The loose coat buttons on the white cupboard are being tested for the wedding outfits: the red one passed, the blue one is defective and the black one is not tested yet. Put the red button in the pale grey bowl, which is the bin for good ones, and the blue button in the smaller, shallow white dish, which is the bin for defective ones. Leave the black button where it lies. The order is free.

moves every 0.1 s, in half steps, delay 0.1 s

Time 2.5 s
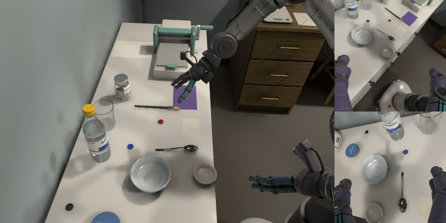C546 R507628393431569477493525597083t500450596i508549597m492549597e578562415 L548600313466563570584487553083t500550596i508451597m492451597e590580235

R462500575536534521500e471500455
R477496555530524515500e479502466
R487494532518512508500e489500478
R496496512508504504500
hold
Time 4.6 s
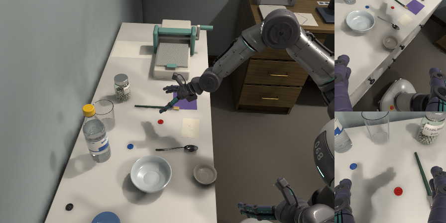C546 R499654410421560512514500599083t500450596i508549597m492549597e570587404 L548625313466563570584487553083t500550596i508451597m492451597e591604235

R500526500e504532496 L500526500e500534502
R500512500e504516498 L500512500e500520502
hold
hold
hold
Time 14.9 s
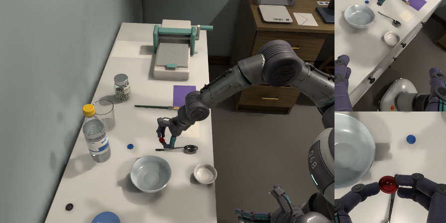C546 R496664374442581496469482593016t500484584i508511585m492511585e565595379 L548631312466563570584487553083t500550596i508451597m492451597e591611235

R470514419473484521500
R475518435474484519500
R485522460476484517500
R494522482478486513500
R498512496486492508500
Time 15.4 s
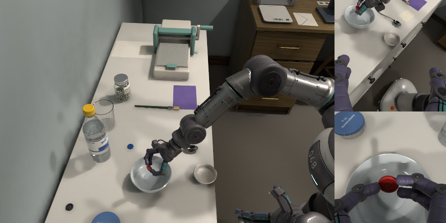C546 R488668354430565469457496590016t500484584i508511585m492511585e559606383 L548631312466563570584487553083t500550596i508451597m492451597e591611235

hold
hold
R500512498502500498500
R498526498504500492500
R494534498506500488500
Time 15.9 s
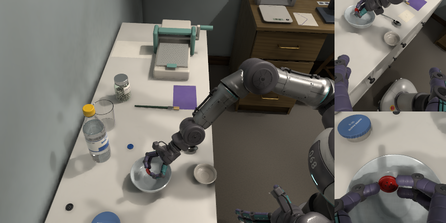C546 R488670353430561464454500589016t500484584i508511585m492511585e558611388 L548631312466563570584487553083t500550596i508451597m492451597e591611235

R494540498506500488500
R496534500504500492500
R500522500
hold
R500502500
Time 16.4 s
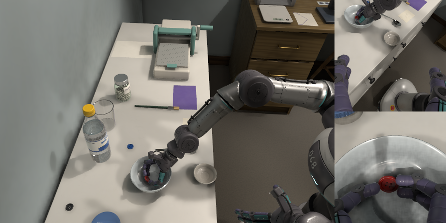C546 R487679353435568466454500589016t500484584i508511585m492511585e556617384 L548631312466563570584487553083t500550596i508451597m492451597e591611235

hold
hold
R500500500t500504498i500498500m500498500
Rt500501499i500499500m500499500
Rt500499500i500501500m500501500
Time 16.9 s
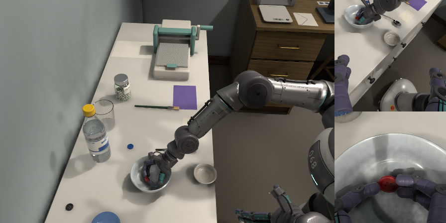C546 R486679353435568466454500589016t500484584i508511585m492511585e556618384 L548631312466563570584487553083t500550596i508451597m492451597e591611235

R502498500
R502496500t500498500
R500492500500502500500t500497500i500505500m500505500
R504484502494510500500t500494500i500508500m500508500
R508474504486520500500t500492501i500511500m500511500
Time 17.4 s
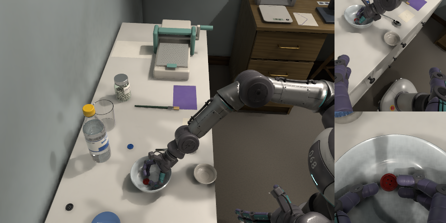C546 R487679353435568466454500589019t500482584i508512585m492513585e556617384 L548631312466563570584487553083t500550596i508451597m492451597e591611235

R508458514482526500500t500490500i500512500m500512500
R501448526480528502500t500489502i500512502m500511502
R483452550480528502500t500489505i500512505m500512505
R460464569480528500500t500489509i500512508m500512508
R446482579480530500500t500489509i500509509m500509509
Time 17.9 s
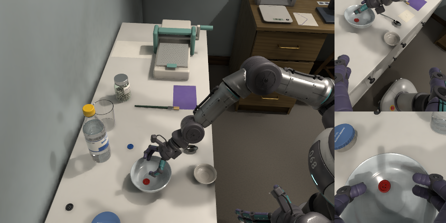C546 R486668359427563472476515596050t500468587i508529587m492529587e559608387 L548631312466563570584487553083t500550596i508451597m492451597e591611235

R444500579480530502500t500493506i500506506m500506506
R450514569480530502500i500504504m500504504
R461522553482528500500t500500501
R477524531482526500500
R490522512484524502500
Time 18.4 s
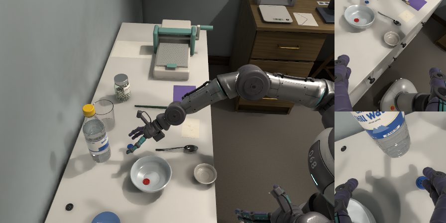C546 R473668378421558481503533594072t500458596i508541596m492541596e557620391 L548631313466563570584487553083t500550596i508451597m492451597e591611235

R498514502490514502500
R500504500
hold
hold
R494508488
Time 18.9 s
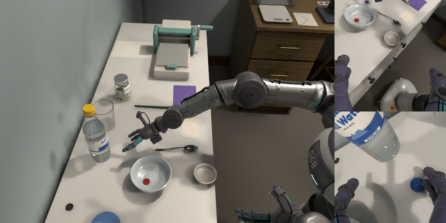C546 R471672380419556486513541590071t500459596i508541597m492541597e556624390 L548631313466563570584487553083t500550596i508451597m492451597e591611235

R491516476
R494514480
R498510492
R500506500
hold
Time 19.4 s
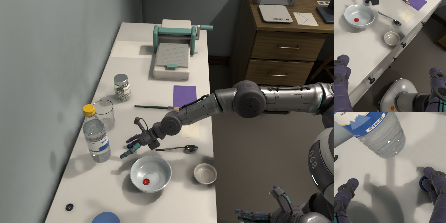C546 R470675377419556486512541590071t500459596i508541597m492541597e556629386 L548631313466563570584487553083t500550596i508451597m492451597e591611235

R500502500
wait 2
Rm500502499
R502502500500502500500
R508500502
R516500506500504500500
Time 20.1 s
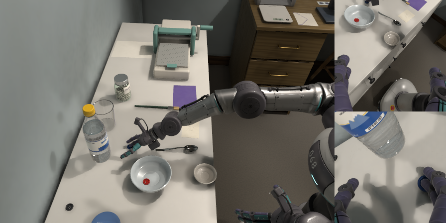C546 R470675377418556487513540591071t500459596i508541597m492539597e556629386 L548631312466563570584487553083t500550596i508451597m492451597e591611235

R526500513500508500500m500503500
R534500515500510500500
R536500515500510500500
R536500517498510500500m500503499
R536500517498510500500
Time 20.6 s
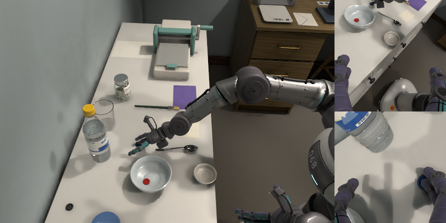C546 R477675380418556492519540590071t500459596i508541597m492540597e557618390 L548631312466563570584487553083t500550596i508451597m492451597e591611235

R536500515500510498500m500504499
R536500515500510498500
R536502515500510500500
R536502515500510500500
R536500515500510500500
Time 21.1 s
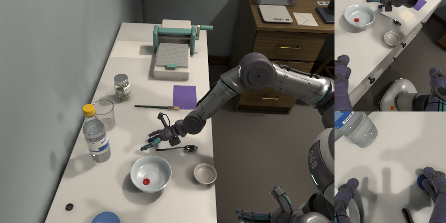C546 R487675384417556500528540587071t500459596i508541597m492541596e559611395 L548631312466563570584487553083t500550596i508451597m492451597e591611235

R536500513498510500500
R536502513498510500500
R536502513500510500500
R536500515500510500500
R530500513500508500500
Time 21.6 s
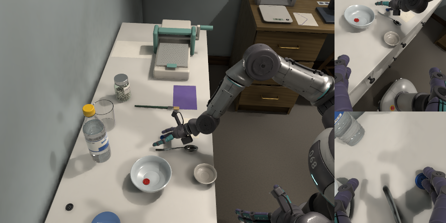C546 R497675388418556508536540584071t500459596i508541597m492541596e562606398 L548631312466563570584487553083t500550596i508451597m492451597e591611235

R522502509500506500500
R512502504
R504502500498502500500
Rm500503500
hold
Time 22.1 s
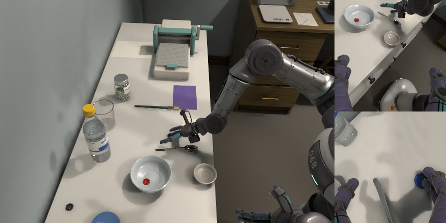C546 R502675390418556512540540582071t500459596i508541597m492541596e563604400 L548631312466563570584487553083t500550596i508451597m492451597e591611235

hold
R498502500
Rt500500499i500500499m500502499
R498500502502494492500t500504496i500496496m500497496
R498498502504486482500t500507492i500493492m500493492
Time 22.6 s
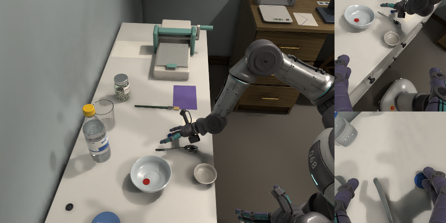C546 R502675390418556512540540582071t500459596i508541597m492541597e563604399 L548631312466563570584487553083t500550596i508451597m492451597e591611235

R498492500505482476500t500510490i500490491m500489491
R498490500507480474500t500510491i500490491m500489491
R500490504507480472500t500510495i500490495m500490495
R502492508507480472500t500499501i500501500m500501500
R504498512507478470500t500503500i500501500m500500499
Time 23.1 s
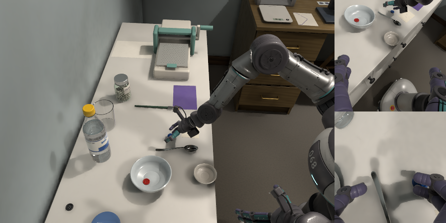C546 R502674390431573503534528590043t500472585i508527586m492527586e565598395 L548631312466563570584487553083t500550596i508451597m492451597e591611235

R506504516509478470500t500504499i500499499m500499499
R506510516509478470500
R506514516507478468500m500497499
R506514516507478468500i500497500m500497500
R506514514507478470500i500498500m500498500
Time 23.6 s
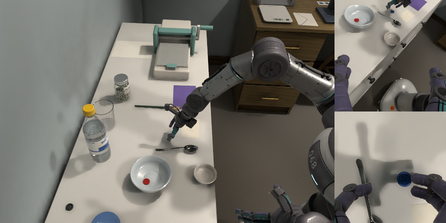C546 R503675394455589497519513597038t500477584i508525585m492525585e563599389 L548631312466563570584487553083t500550596i508451597m492451597e591611235

R504514512509478470500t500502499i500496499m500497499
R502512510509478470500t500503499m500497499
R500512506507478472500t500498500i500499500m500499500
R500510504507480472500t500498501m500501501
R500506502507480472500m500501501
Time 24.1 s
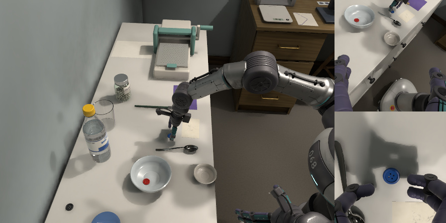C546 R504679397482598497501503600032t500479583i508522584m492521584e559609388 L548631312466563570584487553083t500550596i508451597m492451597e591611235

R500504500507482474500
R500502500504488484500
hold
hold
hold
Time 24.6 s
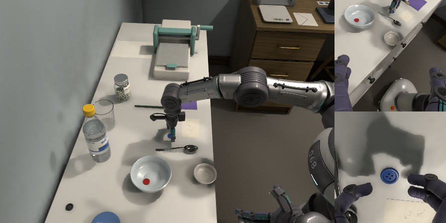C546 R505680397500600500488500599035t500477584i508522585m492522585e556619388 L548631312466563570584487553083t500550596i508451597m492451597e591611235

R498508496
R496516494
R498516494
R500512498
hold
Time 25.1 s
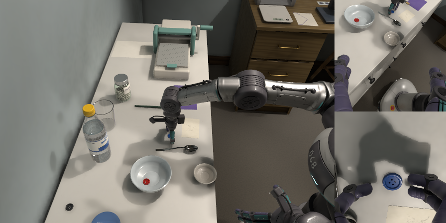C546 R504683396500600500488500599035t500477584i508522585m492522585e556622387 L548631312466563570584487553083t500550596i508451597m492451597e591611235

hold
Rt500503500i500498500m500498500
Rt500506500i500495500m500495500
hold
Ri500495500m500495500
Ri500495500m500495500
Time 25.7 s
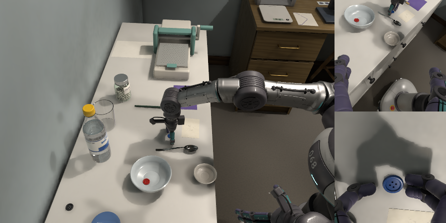C546 R504684396500600500488500599027t500481584i508519585m492519585e556622387 L548631312466563570584487553083t500550596i508451597m492451597e591611235

Rt500501500i500495500m500495500
Rt500502500i500495500m500495500
Rt500503500i500495500m500495500
Rt500504500i500495500m500495500
Rt500499500i500495500m500495500
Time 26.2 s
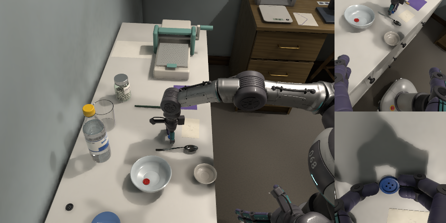C546 R504684396500600500488500599018t500484584i508512585m492512585e556622387 L548631312466563570584487553083t500550596i508451597m492451597e591611235

Rt500501499i500498499m500499499
Rt500504498i500497498m500498498
R500500500t500505497i500499498
R500490500500498512500t500506498i500496498m500496498
R502474498497496526500
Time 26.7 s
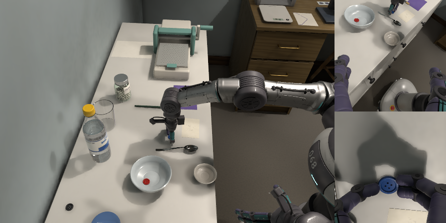C546 R504684396499600500488500599016t500484583i508511585m492511585e556622387 L548631312466563570584487553083t500550596i508451597m492451597e591611235

R510454488497496532500
R519440476495496534500
R533442453493494534500
R548454431493494534500
R556474417491492536500
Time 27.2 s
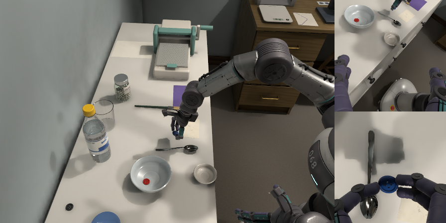C546 R509670388468595495484500599016t500484585i508511585m492511585e564597385 L548631313466563570584487553083t500550596i508451597m492451597e591611235

R560490411491492536500
R560500409491492536500
R558506413491492536500e506494502
R550512423491494534500
R541518437491494534500
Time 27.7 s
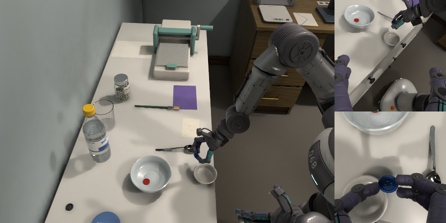C546 R524669365439578485476500597016t500484585i508510585m492511585e572586385 L548631312466563570584487553083t500550596i508451597m492451597e591611235

R527522461491492532500
R512520482491494530500
R504512494494496518500
R502504498498498506500
hold
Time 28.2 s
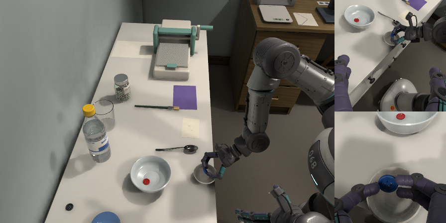C546 R529673357424561477471500596016t500484585i508511585m492511585e565595386 L548631312466563570584487553083t500550596i508451597m492451597e591611235

hold
R496510500502500492500
R494518500504500484500
R496518500504502486500
R498514500504500492500
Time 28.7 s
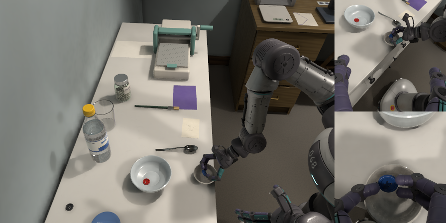C546 R528676357428566478472500596016t500484585i508511585m492511585e565595385 L548631312466563570584487553083t500550596i508451597m492451597e591611235

R498508502502500496500
hold
hold
Rm500497499
Rt500504498i500497499m500498500
Rt500501500i500499500m500499500
